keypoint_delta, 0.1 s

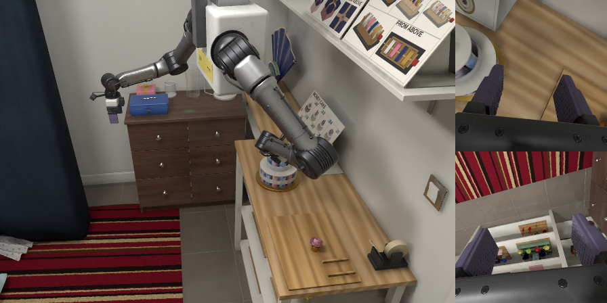R -539 857 1642, 0 100 0, -6 0 100, 94. L 269 863 1285, 67 65 35, 47 0 -89, 64. Base. Camera 1098, 0 54 84, 100 0 0

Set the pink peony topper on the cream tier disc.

R500500501501500501501500501 L501500502499500499499500499 B504524500
